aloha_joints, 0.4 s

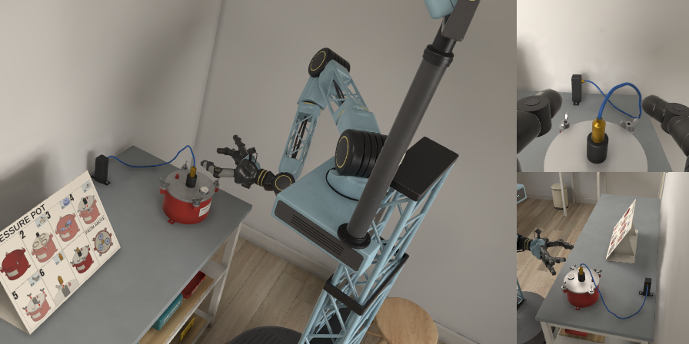R joints 48 83 24 146 -46 -99 38, 552 10 286, 98 18 -9, 18 -98 1, 79, tips 0 -53 175, 30 125 157, 0 50 178, -30 123 159. Torso joints 758. Camera -314 1270 1355, 39 -72 -58, -77 -60 23
[0.834, 1.448, 0.421, 2.550, -0.799, -1.725, 0.669, 0.52, 0.000, -0.053, 0.175, 0.030, 0.125, 0.157, 0.000, 0.050, 0.178, -0.030, 0.123, 0.159, 0.758]

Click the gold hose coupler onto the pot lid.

[0.836, 1.445, 0.423, 2.555, -0.804, -1.728, 0.668, 0.53, 0.000, -0.053, 0.175, 0.030, 0.125, 0.157, 0.000, 0.050, 0.178, -0.030, 0.125, 0.156, 0.758]
